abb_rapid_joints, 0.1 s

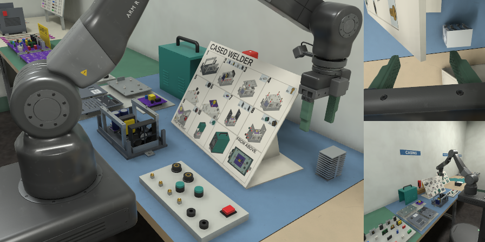R joints 15 48 71 0 62 78, 599 -209 977, -1 0 -100, 100 -4 -1, 76. Torso joints 511. Base. Camera -75 -642 1339, 51 74 -44, 83 -56 0
MoveAbsJ [14.7,47.6,71.2,0.0,61.7,77.6], vmax, fine, tool0;
g_MoveTo 75.7;
Set_torso [511.2];
Set_base [0.0,0.0,0.0];

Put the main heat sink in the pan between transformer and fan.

MoveAbsJ [14.3,54.3,62.6,0.0,63.2,77.9], vmax, fine, tool0;
Set_base [-0.1,0.2,0.0];
